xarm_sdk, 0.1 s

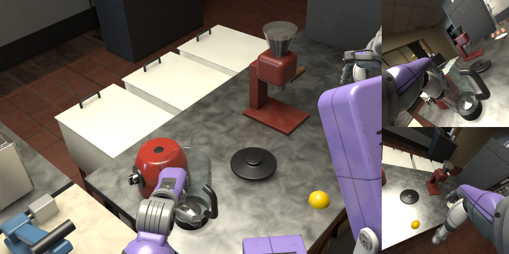R 482 -50 409, 0 0 -100, 100 0 0, 96, tips 15 -12 123, 21 106 124, 4 106 125, -13 107 122. L 447 357 174, 47 -7 -88, -87 13 -47, 1, tips 15 -35 124, 20 -51 124, 4 -52 124, -13 -59 122. Camera -298 280 977, 78 4 -62, -2 -100 -9
right.set_servo_cartesian([481.9, -49.9, 408.9, 180.0, 0.0, 90.0])
right.set_gripper_position(850)
right.move_thumb(14.9, -12.0, 123.1)
right.move_index(21.1, 105.6, 124.2)
right.move_middle(3.9, 106.3, 125.3)
right.move_ring(-12.6, 106.7, 121.6)
left.set_servo_cartesian([446.9, 357.0, 174.2, -151.8, -0.1, -98.6])
left.set_gripper_position(8)
left.move_thumb(15.2, -35.4, 123.9)
left.move_index(20.4, -50.8, 123.9)
left.move_middle(3.8, -51.7, 124.5)
left.move_ring(-12.6, -58.6, 121.6)

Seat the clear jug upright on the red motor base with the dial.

right.set_servo_cartesian([481.9, -49.9, 409.0, 179.9, 0.0, 90.0])
left.set_servo_cartesian([447.0, 357.0, 179.3, -151.6, -0.1, -98.6])
left.set_gripper_position(0)
left.move_thumb(18.2, -59.4, 113.9)
left.move_index(20.0, -41.5, 119.6)
left.move_middle(4.8, -44.7, 120.4)
left.move_ring(-11.6, -53.6, 119.6)
